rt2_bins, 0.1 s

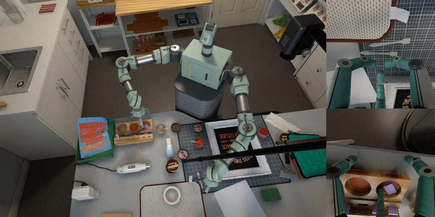R 469 -272 26, 0 0 -100, -25 97 0, 119, tips 0 -67 147, 58 34 147, -59 34 146. L 632 343 35, 0 0 -100, -39 -92 0, 21, tips 0 18 133, 16 -9 132, -16 -9 132. Base. Camera 945 308 1280, -43 -33 -84, -52 85 -7

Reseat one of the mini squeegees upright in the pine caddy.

0 126 128 128 128 128 128 41 128 128 128 128 128 128 128 128 128 128 128 128 128 128 128 218 128 128 128 128 128 128 128 128 128 128 128 128
